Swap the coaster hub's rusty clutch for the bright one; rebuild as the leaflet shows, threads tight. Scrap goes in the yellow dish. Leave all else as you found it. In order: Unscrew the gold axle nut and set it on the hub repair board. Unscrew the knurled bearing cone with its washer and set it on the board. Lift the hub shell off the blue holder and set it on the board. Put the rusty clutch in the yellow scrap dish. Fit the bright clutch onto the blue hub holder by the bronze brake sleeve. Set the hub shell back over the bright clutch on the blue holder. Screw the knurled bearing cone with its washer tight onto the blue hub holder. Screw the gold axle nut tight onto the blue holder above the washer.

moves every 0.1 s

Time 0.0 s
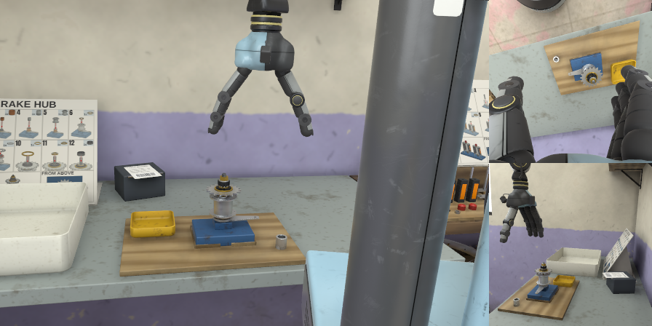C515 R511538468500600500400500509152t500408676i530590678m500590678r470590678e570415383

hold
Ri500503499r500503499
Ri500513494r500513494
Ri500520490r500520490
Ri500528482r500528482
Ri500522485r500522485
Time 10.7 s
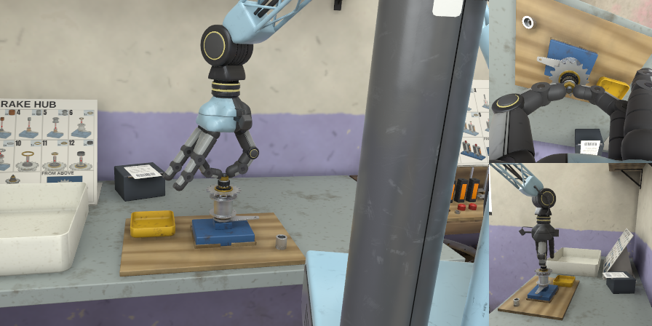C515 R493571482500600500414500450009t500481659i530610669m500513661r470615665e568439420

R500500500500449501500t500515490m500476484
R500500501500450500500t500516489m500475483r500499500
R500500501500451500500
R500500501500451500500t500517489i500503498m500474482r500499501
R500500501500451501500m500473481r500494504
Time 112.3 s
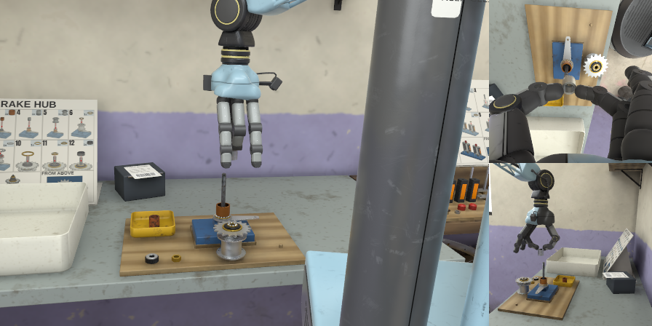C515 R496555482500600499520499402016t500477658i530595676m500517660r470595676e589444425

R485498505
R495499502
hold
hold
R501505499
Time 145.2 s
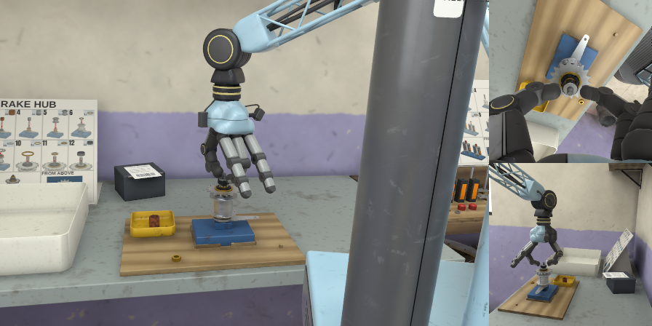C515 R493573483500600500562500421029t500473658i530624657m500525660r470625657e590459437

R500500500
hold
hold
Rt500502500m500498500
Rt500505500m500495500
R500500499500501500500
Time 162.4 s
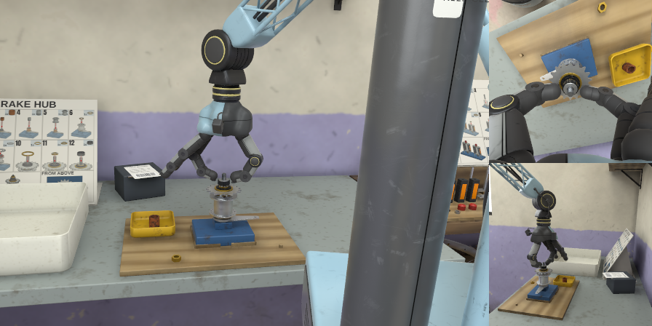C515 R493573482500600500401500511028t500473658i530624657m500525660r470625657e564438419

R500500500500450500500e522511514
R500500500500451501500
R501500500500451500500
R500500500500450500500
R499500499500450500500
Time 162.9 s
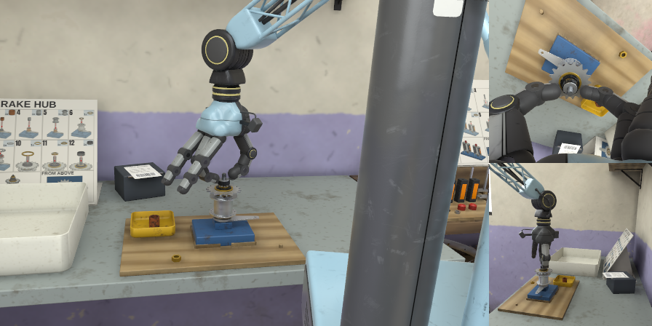C515 R493573482500600500429500429028t500473658i530624657m500525660r470625657e574444426

R500500500500450500500
R501500500500451500500
R500500500500451500500
R500500500500451500500e520519514
R501500500500452500500
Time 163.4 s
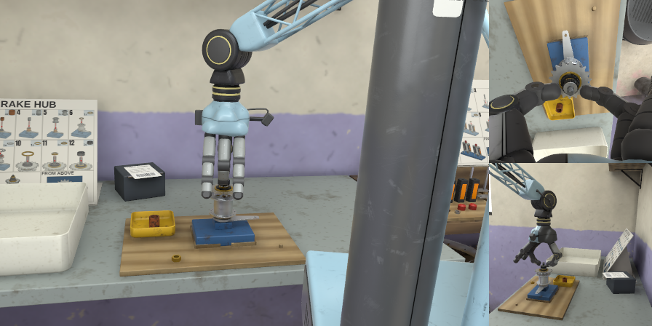C515 R493573482500600500509500400028t500473658i530624657m500525660r470625657e584452432

R501501500499452500500
R500500500499452500500
R499500500500458501500
R500500500500476501500
R500500499500492500500
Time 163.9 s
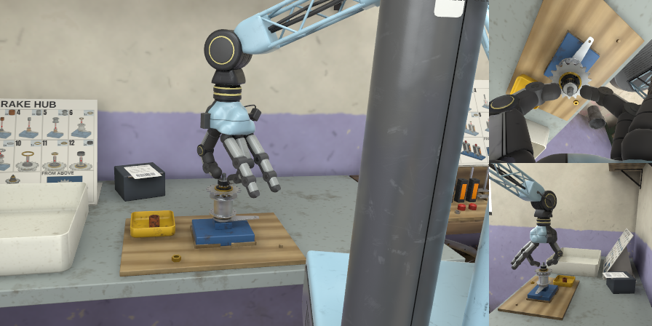C515 R493574483500600500567500426028t500473658i530624657m500525660r470625657e591460438

hold
hold
Rt500502500m500497500
R501500500t500505500m500495500
Rm500495500
R501500499500501500500t500504500m500495500
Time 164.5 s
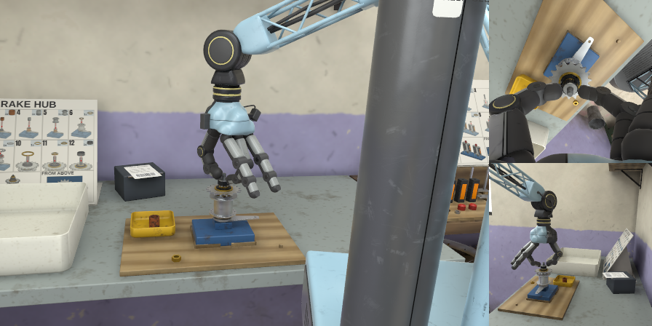C515 R493574483500600500567500426023t500476658i530624657m500522660r470625657e591460438

Rt500503500m500495500
R500500499500501500500t500498500m500495500
Rm500498500
R500500500500504500500t500504497i500497502m500492496r500498502
R500500500500520500500t500510495i500493506m500485491r500495504
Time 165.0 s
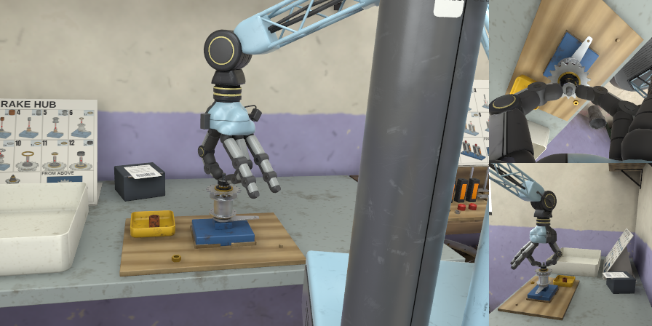C515 R494574482500600500565500424018t500476658i530624658m500517661r470624657e590460438

R499500500500537500500t500515492i500493506m500478486r500493506e489487492
R499500500500546500500i500492506r500492506
R499500500500547500500t500515492i500492506m500477486r500492506
R499500500500548500500i500492506r500492506
R499500500500549499500i500492505r500492505e482484489
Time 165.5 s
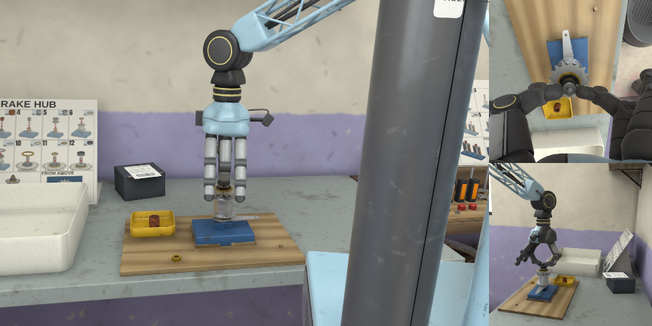C515 R493574482500600500496500400017t500477658i530613666m500518661r470614665e583451432

R499500500500550499500i500492505r500492505
R499500500500550500500i500492505r500492505
R499500500500550500500i500492505r500492504
R499500500500550500500i500492504r500493504
R500500501500549500500r500493504
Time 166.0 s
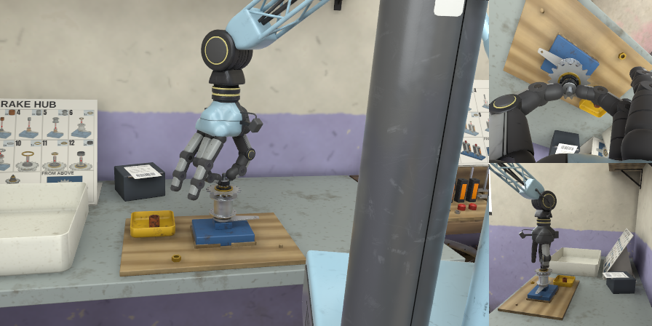C515 R493574482500600500419500441017t500477658i530601674m500517661r470602672e573444425

R500500501500549500500
R500500501500550500500i500496502r500495503e483491490
R500500501500550500500
R500500501500550500500
R500500501500550500500
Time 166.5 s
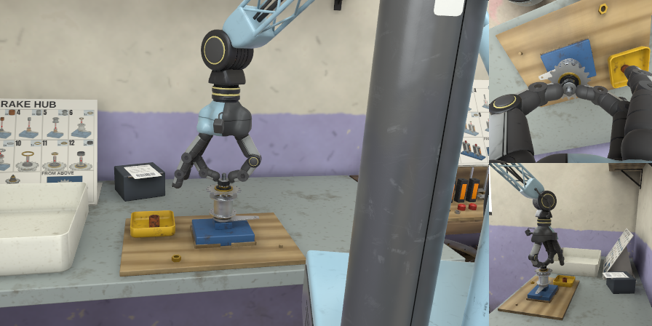C515 R493574483500600500403500525017t500477658i530595676m500518661r470596676e564439419

R500500501500550500500
R501500500500549500500
R501500500500549499500
R501500500500550499500
R501500500500550499500
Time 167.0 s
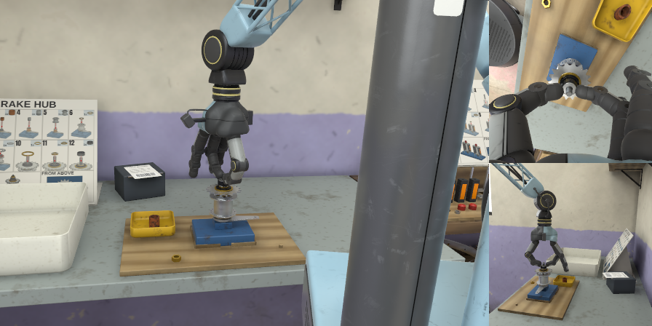C515 R493574483500600499459501591017t500477658i530594677m500517661r470596676e554435413

R501500500501550500500
R501500500501549500500e485496490
R501500500500549499500
R501500500500550499500
R501500499500550499500
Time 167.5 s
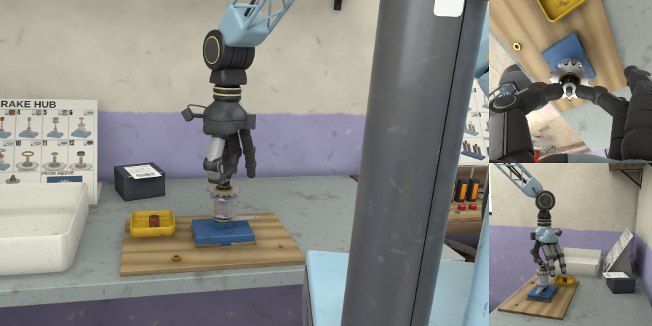C515 R493574483500600500544500590017t500477658i530594677m500517661r470596676e546434408

R501500499500550500500
R501500499500550500500
R501500499500550499500
R500500499500550499500
R500500499500550499500
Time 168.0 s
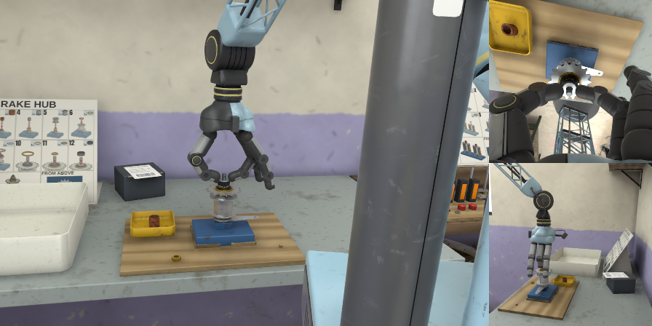C515 R494574483500600500598500522017t500477658i530594677m500518661r470596676e537433402

R500500499500550499500
R500500499500550499500
R500500499500550499500e485501492
R500500499500550500500
R500500499500538500500
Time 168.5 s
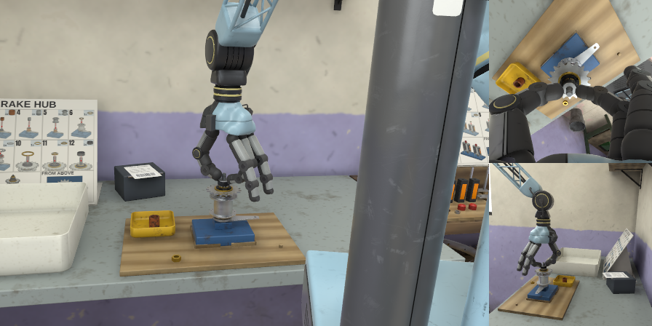C515 R493574482500600500579500438017t500477658i530594677m500518661r470596676e529433398

hold
R500500500500504499500
hold
hold
Rm500477486r500499500
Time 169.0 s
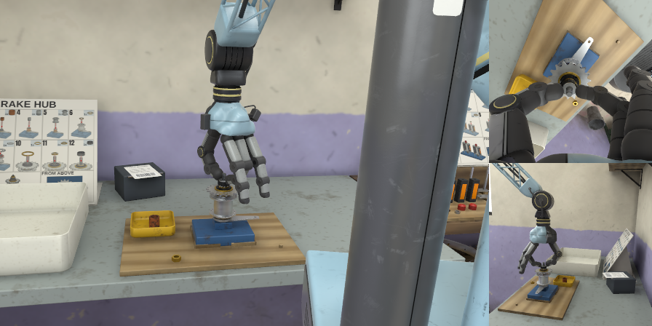C515 R493574482500600500568500427017t500477658i530594677m500518661r470596676e527434396

Rt500507496m500488494
Rt500499500m500499500r500501500
R500500501m500501500r500501500
R499500501500496500500t500499500
R499500501500480500500t500498500m500502500
R500500500500462501500t500497500m500502500
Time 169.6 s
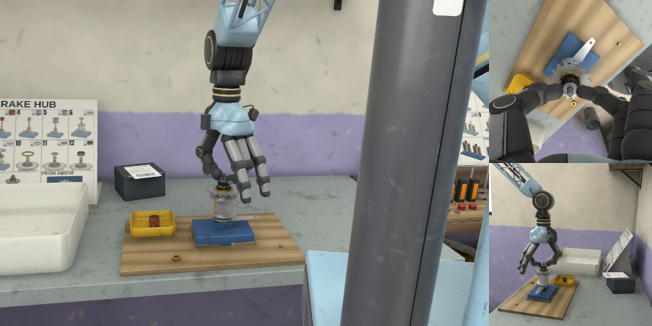C515 R493574482501600500575500434019t500476658i530594677m500519661r470596676e527434397

R501500500500452501500t500494500i500504498m500506500r500503498
R501500500500450500500t500496500i500516491m500507499r500516491
R500500500500450500500t500498500i500517491m500505499r500519489
R500500500500450500500i500516490m500502499r500519488
R501500500500450500500t500501500i500516489r500515489
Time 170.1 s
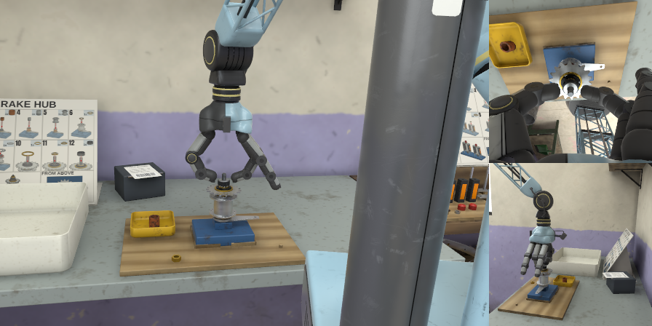C515 R493574483500600500599500516030t500472658i530610668m500526660r470613666e536433402

R500500500500450500500i500513490m500499500r500510492
R500500500499450501500i500510492r500507494
R500500500499451501500
R501500500500451500500i500504497
R500499499500450500500r500501499
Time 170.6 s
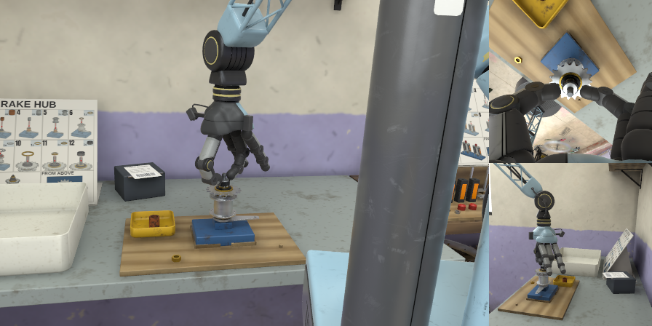C515 R493574483500600500550500587029t500473658i530622659m500525660r470624657e544433407

R500500500500450500500i500502498
R501500501500451501500i500501499e522504512
R500500500500451501500
R500499500500450501500
R500500500500450500500
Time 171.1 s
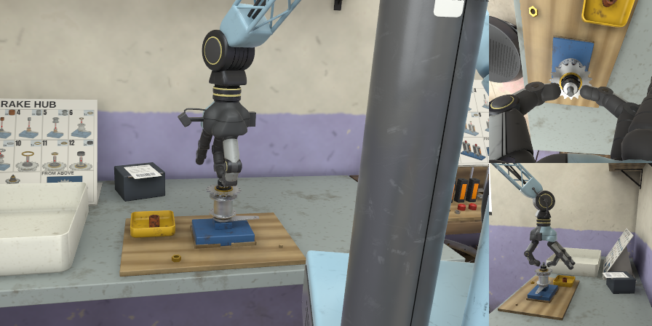C515 R493574483500600500464499593029t500473658i530625657m500525660r470624657e554435413

R500500500500459500500
R500500500499478500500
hold
hold
Rt500501500m500499500
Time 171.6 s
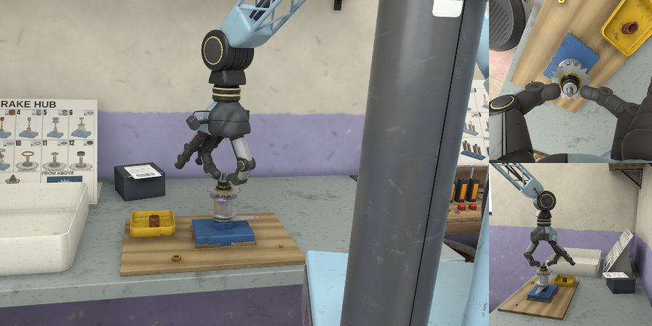C515 R493574483500600500432500573029t500473658i530625657m500525660r470624657e558436415

Rt500505500m500495500
R500500500500501500500
Rm500495500
R500500500500501500500t500503500m500495500
Rt500503500m500495500
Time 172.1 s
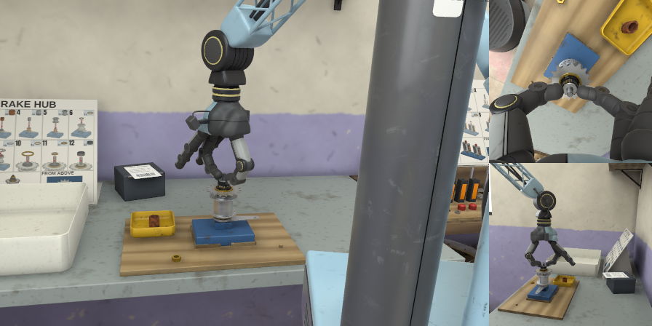C515 R493574483500600500433500574018t500477658i530625657m500519660r470624657e558436415

R500500500500501500500t500500499m500499500
Rt500508495i500497503m500485492r500497503
R500500500500501500500t500517489i500493506m500472481r500493506
R500500500500504500500t500525483m500462470r500493506
R500500500500521500500i500492506r500492506
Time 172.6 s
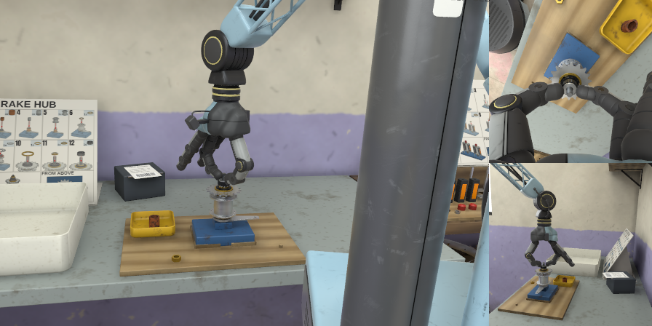C515 R493574483500600500435500576018t500478658i530619662m500519660r470619661e557436415

R500500501501539500500t500526483i500492506m500461469r500492506
R500500501501550500500i500492506r500492506
R501500501500552500500i500492505r500492505
R501500500500552500500t500526482i500492505m500461468r500492505
R501500500500551499500i500492505r500492505
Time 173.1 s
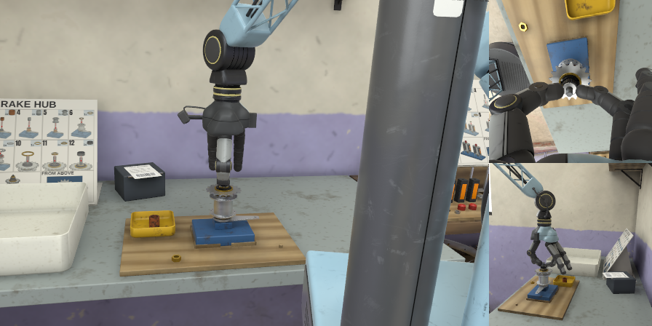C515 R493574483499600499510501600017t500478659i530608670m500518661r470608669e549434410

R501500500500551499500i500492505r500492505e483498491
R501500500500552499500i500492504r500492505
R501500500501552499500
R501500500501552499500
R500500500500548499500i500496502r500499500
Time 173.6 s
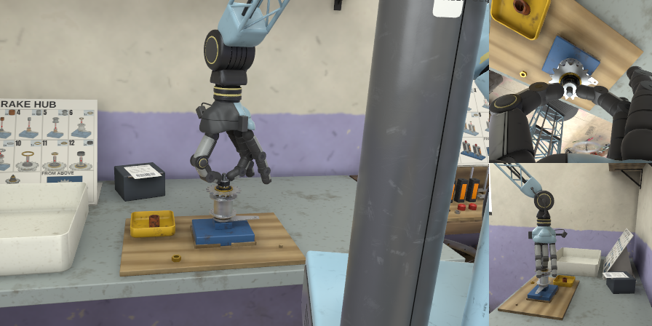C515 R493574483499600500584500554018t500478659i530598675m500519661r470598675e541433405

R501500500500532499500
R500501500500514499500
Rr500498500
hold
Rt500521486m500468477r500498501
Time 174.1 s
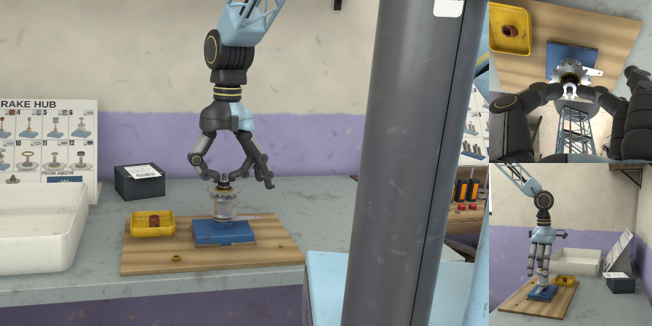C515 R493573483500600500596500529018t500477660i530595677m500519661r470596676e538433403

Rt500508496m500487494r500501500
Rt500499500m500499500r500502500
R500501500500500500500m500501500
R500500500500499500500t500499500
R500494500500494500500t500498500m500502500
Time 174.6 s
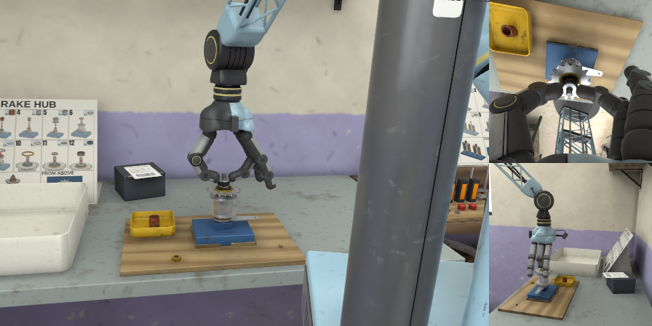C515 R493573483500600500595500530020t500476660i530595677m500519661r470598675e538433403

R500487500500488500500t500496500m500504500
R500480500500482500500t500494499i500510495m500506499r500509495
R500478499500477500500t500496499i500517491m500506499r500515491
R497482495500466500500t500498499i500519489m500504499r500520487
R494489491500455500500t500500499i500516490r500518487
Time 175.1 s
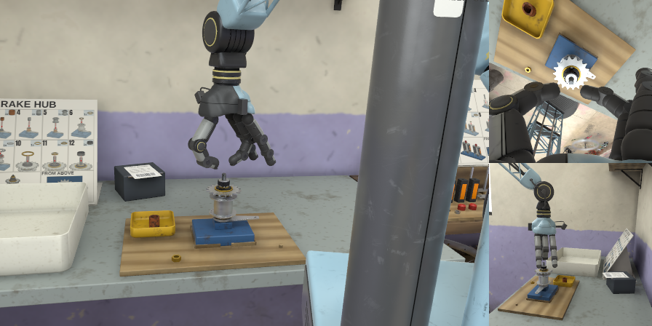C515 R493564482500600500573500568031t500472658i530612668m500526660r470614666e542430401

R492496489500448500500i500511491r500513490
R491500488500447501500i500509493
R490502487499447501500t500501500i500505496r500504497e516500507
R490502487499448500500m500499500e515501508
R490502488500448500500i500505496
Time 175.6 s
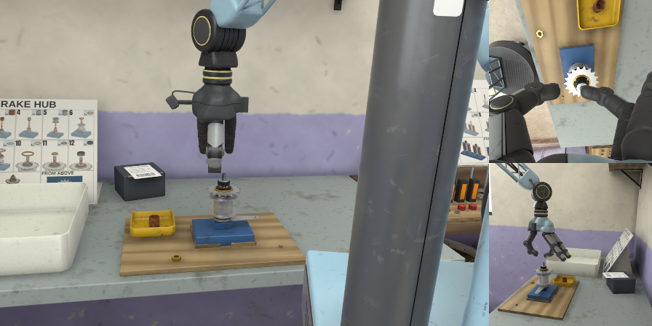C515 R488565476500600500488500599030t500472658i530621660m500526660r470623658e550429403

R490502487500448500500i500504496r500502498
R491502487500447501500
R491503488499447501500i500503497
R491503487499448500500i500504496
R490503487500448500500
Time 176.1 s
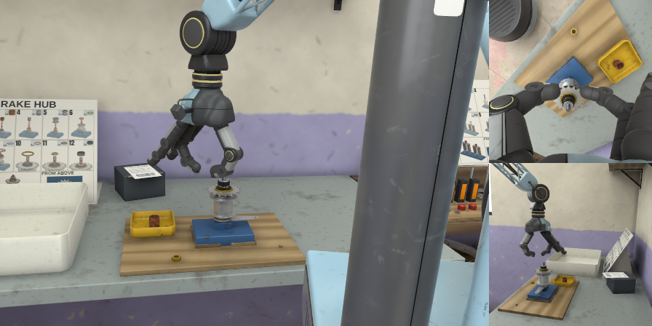C515 R483566469500600500413500549029t500473658i530622660m500525660r470623659e556430407

R490502487500447500500
R490502487500446500500
R490504487499445500500e515510516
R489506487499445501500
R491507488500445501500
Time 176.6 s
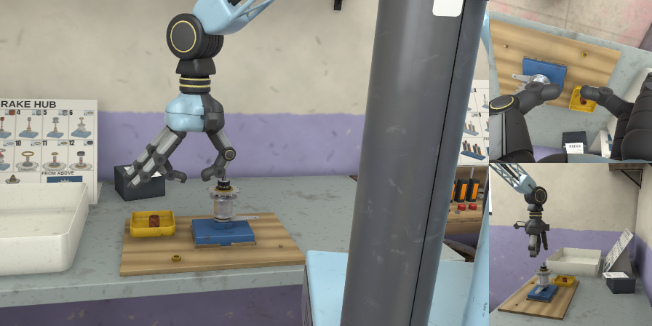C515 R478568462500600500411500455029t500473658i530622660m500525660r470623659e562434414

R490508487500445500500
R489509486500445500500
R489512487500445500500
R491518487500446500500
R490526487500447500500e507528528
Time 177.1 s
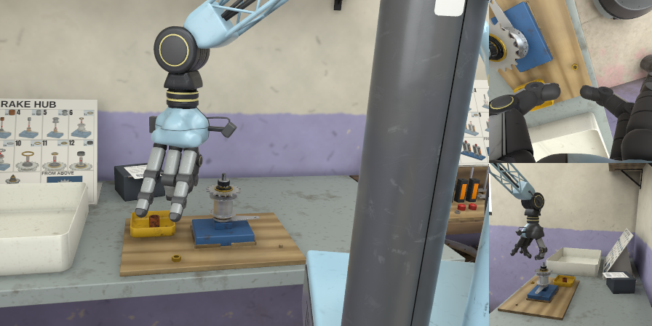C515 R473575455501600500487500401029t500473658i530622660m500525660r470623659e566443424

R492537489499457500500e502532529
R496547495499475501500e494531526
R498549497500491501500e489526520
R499542499
R500529499
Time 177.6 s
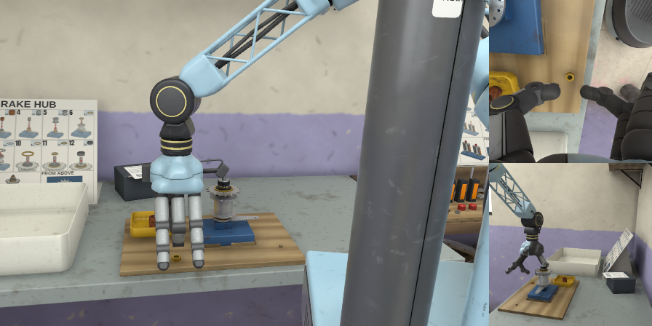C515 R471597453500600500520500402029t500473658i530622660m500525660r470623659e563457436

R501513500500500500500
hold
hold
hold
R500508500t500503500i500503497m500497500r500502498
R500516500500501500500t500505500m500495500
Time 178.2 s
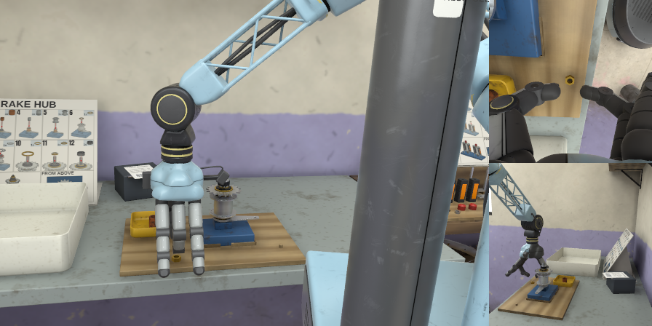C515 R471600453500600500520500402029t500473658i530622660m500525660r470623659e561459437

R500519500m500495500
R500515500t500504500m500495500
R500508499t500503500m500495500
Rt500503500m500495500
R500500500t500503500m500495500
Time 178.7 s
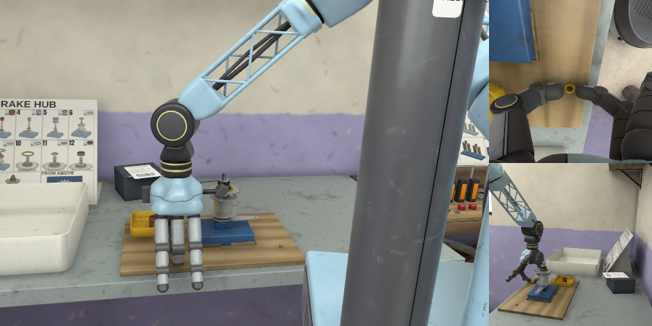C515 R471606453500600499519499402016t500478658i530621661m500517660r470622659e559463439

R501500500501499500500t500504500m500495500
R500500500t500504500m500495500
R500499500500499500500t500505499m500499500
R500500500t500501499m500498499r500502498
R500499500t500502497i500501499m500494496r500499500
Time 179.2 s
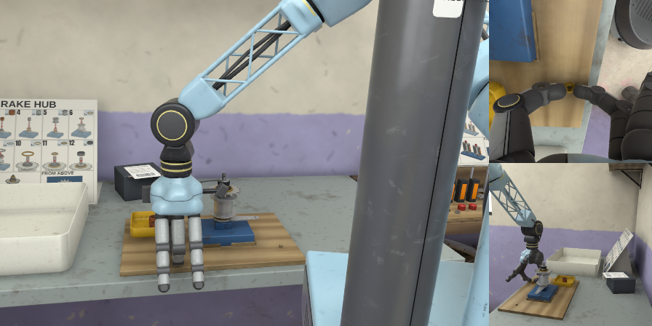C515 R471606453500600500520500402010t500482659i530621661m500514661r470622659e559462439

R500494500t500502497i500498502m500493496r500496503
R500486500t500504497i500496503m500491496r500495504
R501475500t500506497i500495504r500496503
R501466499i500494504m500491495r500498502
R500456500500499500500t500507497i500493505m500490495r500498501
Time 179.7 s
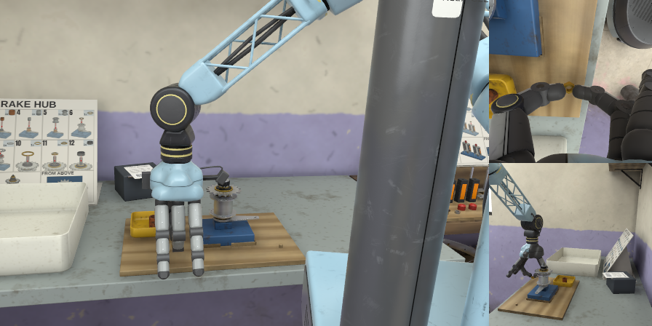C515 R471597453500600500520500402009t500481658i530615665m500513660r470611668e562457436

R500449500i500493505m500489494r500498501e517478485
R501445502500499500500i500492505
R505446505500497500500r500494504
R513452515500492500500r500493504
R521460525499487500500i500495502
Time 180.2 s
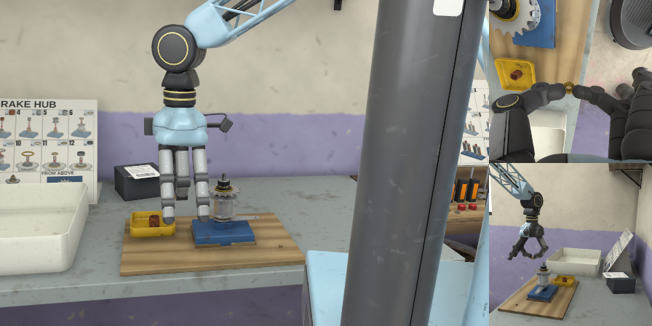C515 R473571455500600501526501403009t500481659i530605672m500513660r470606671e571446428

R529472536499483500500i500495502r500496502
R532483540499480499500i500495503r500496502
R534490543500478499500i500494503r500496502
R534494542500478500500
R529496535500482500500i500497501r500496502
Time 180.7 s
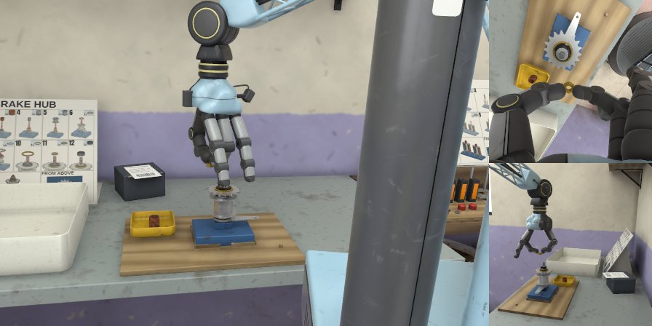C515 R488561475500600500558500418009t500481659i530597676m500513660r470600674e587450431

R521498526500487500500i500498501e518513508
R510498513501493500500e510508504
Re504503501
R501500500
hold
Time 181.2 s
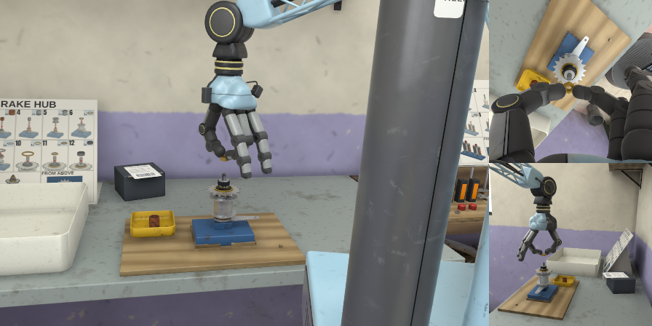C515 R494560482500600500567500426009t500481659i530595677m500513660r470597676e592454433

hold
hold
R500508499
R500516499
R500518499
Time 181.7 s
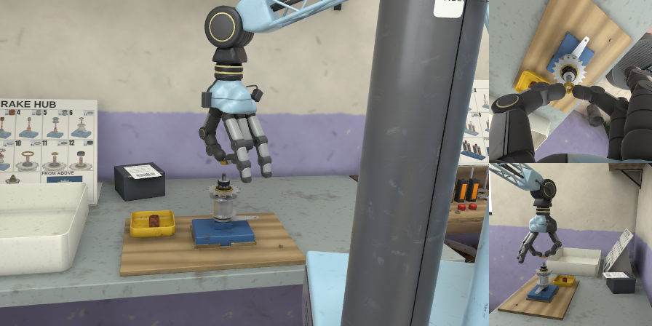C515 R494563482500600500567500426009t500481659i530595677m500513660r470597676e592455434

R500513499
R500509499
R500507500
R500504501
hold
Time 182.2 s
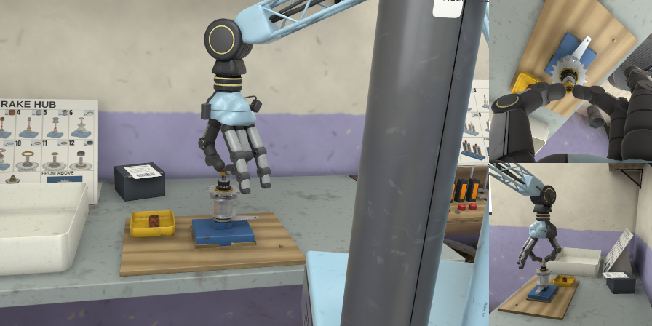C515 R494569482500600500567500426009t500481659i530595677m500513660r470597676e591457435

hold
hold
R500505500
R500509499500503500500
R500508499500519500500
R499502499500536500500
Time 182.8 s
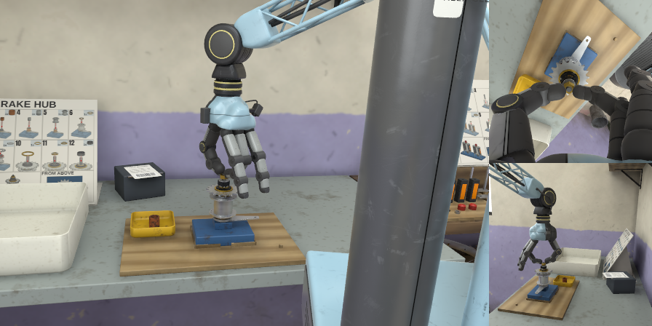C515 R494571482500600500560500420009t500481658i530595677m500513660r470597676e590456435

R499502499500546500500
R499502500499548500500
R499502500499549500500e483486490
R499502500500550499500
R499502500500551499500
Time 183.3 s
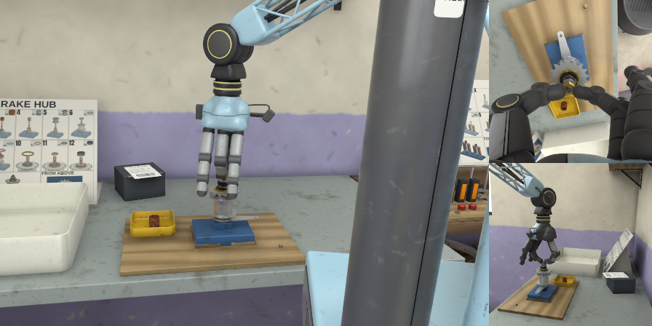C515 R493571482500600500480500402009t500481658i530595677m500513660r470597676e581448429

R499502500500551500500
R499502501500551500500e482488490
R499502501500550500500
R499502501500550500500
R499502501500551500500
